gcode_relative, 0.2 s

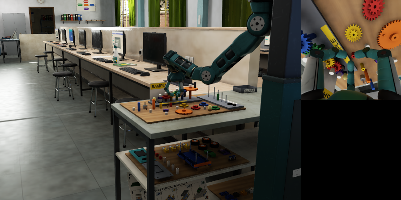R 569 147 839, -1 0 -100, -57 82 0, 22, tips 0 -20 136, 17 10 137, -17 10 137. Base. Camera -960 968 1241, 89 -38 -24, -40 -92 0

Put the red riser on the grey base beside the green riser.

G91 G1 X2.2 Y19.7 Z-16.6 A0.2 B-0.2 C-1.6 S22.6
